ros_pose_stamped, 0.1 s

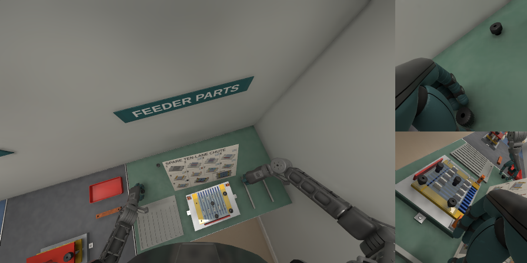R 247 -301 139, 0 0 -100, -38 93 0, 28, tips 15 25 124, 24 68 125, 7 69 125, -10 40 66. L 174 357 22, 1 0 -100, -96 -29 -1, 35, tips 15 -22 125, 24 -72 126, 6 -72 125, -10 -41 65. Base. Head 0 69. Camera 216 0 992, 36 0 -93, 0 -100 0
right_pose: {position: {x: 0.2473, y: -0.3014, z: 0.1386}, orientation: {x: 0.191, y: -0.982, z: 0.002, w: 0.000}}
right_gripper: {position: 0.0279}
right_thumb: {thumb_x: 0.0149, thumb_y: 0.0254, thumb_z: 0.1244}
right_index: {index_x: 0.0238, index_y: 0.0679, index_z: 0.1254}
right_middle: {middle_x: 0.0067, middle_y: 0.0686, middle_z: 0.1251}
right_ring: {ring_x: -0.0102, ring_y: 0.0401, ring_z: 0.0658}
left_pose: {position: {x: 0.1742, y: 0.3574, z: 0.0216}, orientation: {x: -0.804, y: 0.594, z: -0.005, w: 0.002}}
left_gripper: {position: 0.0354}
left_thumb: {thumb_x: 0.0151, thumb_y: -0.0218, thumb_z: 0.1248}
left_index: {index_x: 0.0236, index_y: -0.0719, index_z: 0.1256}
left_middle: {middle_x: 0.0062, middle_y: -0.0724, middle_z: 0.1254}
left_ring: {ring_x: -0.0100, ring_y: -0.0406, ring_z: 0.0655}
base: {forward: 0.0000, left: 0.0000, turn_left: 0.000}
head: {pan: 0.000, tilt: 1.201}

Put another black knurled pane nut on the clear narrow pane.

right_pose: {position: {x: 0.2474, y: -0.3016, z: 0.1386}, orientation: {x: 0.191, y: -0.982, z: 0.002, w: 0.000}}
right_gripper: {position: 0.0278}
right_thumb: {thumb_x: 0.0148, thumb_y: 0.0255, thumb_z: 0.1244}
right_index: {index_x: 0.0238, index_y: 0.0684, index_z: 0.1253}
right_middle: {middle_x: 0.0067, middle_y: 0.0685, middle_z: 0.1252}
right_ring: {ring_x: -0.0102, ring_y: 0.0401, ring_z: 0.0659}
left_pose: {position: {x: 0.1743, y: 0.3574, z: 0.0221}, orientation: {x: -0.804, y: 0.594, z: -0.005, w: 0.002}}
left_gripper: {position: 0.0317}
left_thumb: {thumb_x: 0.0152, thumb_y: -0.0258, thumb_z: 0.1249}
left_index: {index_x: 0.0236, index_y: -0.0684, index_z: 0.1256}
left_middle: {middle_x: 0.0062, middle_y: -0.0694, middle_z: 0.1253}
left_ring: {ring_x: -0.0100, ring_y: -0.0410, ring_z: 0.0652}
base: {forward: 0.0000, left: -0.0001, turn_left: 0.000}
head: {pan: 0.002, tilt: 1.198}
